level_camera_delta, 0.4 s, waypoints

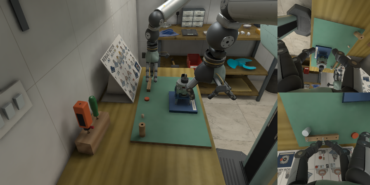R 60 514 916, 0 100 -4, -10 -4 -99, 7, tips 0 -14 145, 23 97 134, 0 11 147, -23 98 133. L 214 380 503, 0 98 18, -100 0 0, 46, tips 0 33 145, 23 -102 130, 0 -31 146, -23 -102 130. Base. Camera 1459, -2 58 82, 100 4 0

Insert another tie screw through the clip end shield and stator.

R550423415499453499497t500501499i500503498m500499499r500500500 L500500500500500500501t500501500i500498499m500500500r500498499 B500500500
